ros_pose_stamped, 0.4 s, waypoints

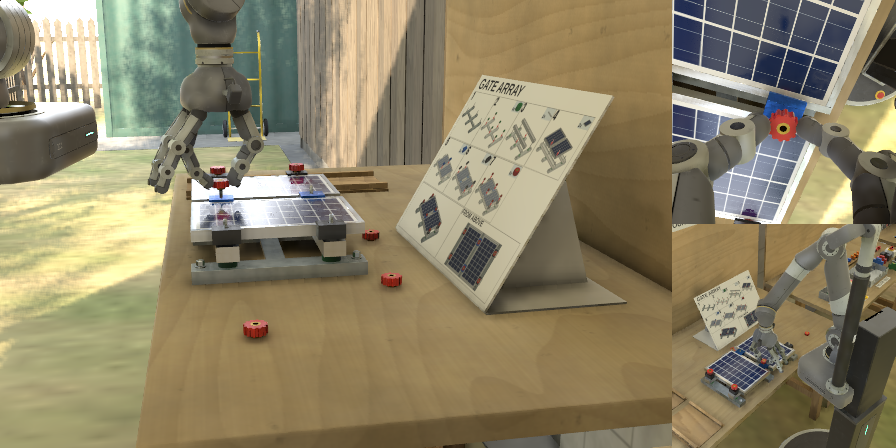R 345 185 113, 0 0 -100, -91 -41 0, 22, tips 0 -24 176, 30 100 174, 0 21 178, -30 100 174. Base. Camera 555 -1069 348, -2 97 -25, 100 1 -1
pose: {position: {x: 0.3453, y: 0.1849, z: 0.1130}, orientation: {x: 0.838, y: -0.545, z: 0.001, w: 0.001}}
gripper: {position: 0.0218}
thumb: {thumb_x: 0.0000, thumb_y: -0.0242, thumb_z: 0.1756}
index: {index_x: 0.0303, index_y: 0.1004, index_z: 0.1737}
middle: {middle_x: 0.0000, middle_y: 0.0208, middle_z: 0.1777}
ring: {ring_x: -0.0303, ring_y: 0.1003, ring_z: 0.1737}
base: {forward: 0.0000, left: 0.0000, turn_left: 0.000}

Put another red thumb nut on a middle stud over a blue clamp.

pose: {position: {x: 0.3447, y: 0.1848, z: 0.0988}, orientation: {x: 0.838, y: -0.545, z: 0.002, w: 0.000}}
gripper: {position: 0.0063}
thumb: {thumb_x: 0.0000, thumb_y: -0.0196, thumb_z: 0.1743}
index: {index_x: 0.0303, index_y: 0.1001, index_z: 0.1739}
middle: {middle_x: 0.0000, middle_y: 0.0139, middle_z: 0.1757}
ring: {ring_x: -0.0303, ring_y: 0.0999, ring_z: 0.1739}
base: {forward: 0.0001, left: 0.0000, turn_left: 0.000}
